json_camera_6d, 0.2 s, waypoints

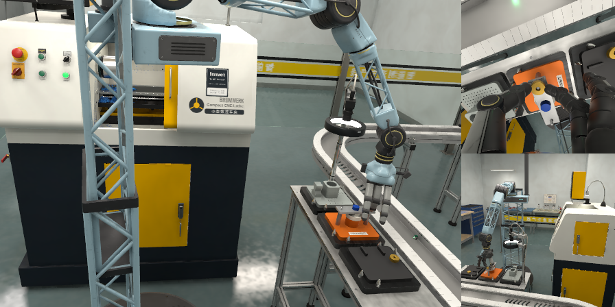R 518 184 1371, -8 90 42, -23 39 -89, 24, tips 0 -25 175, 30 94 176, 0 22 177, -30 94 177. Base. Camera 799, 9 -91 -42
{"arm": {"position": [0.518, 0.184, 1.371], "rotation": [0.969, 0.170, -0.177, -0.231, 0.395, -0.889], "gripper": 0.024, "thumb": [0.000, -0.025, 0.175], "index": [0.030, 0.094, 0.176], "middle": [0.000, 0.022, 0.177], "ring": [-0.030, 0.094, 0.177]}, "base": [0.000, 0.000, 0.000]}

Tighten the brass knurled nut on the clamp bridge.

{"arm": {"position": [0.517, 0.183, 1.372], "rotation": [0.774, 0.322, -0.546, -0.628, 0.282, -0.725], "gripper": 0.009, "thumb": [0.000, -0.013, 0.171], "index": [0.030, 0.095, 0.176], "middle": [0.000, 0.005, 0.171], "ring": [-0.030, 0.095, 0.176]}, "base": [0.000, 0.000, 0.000]}
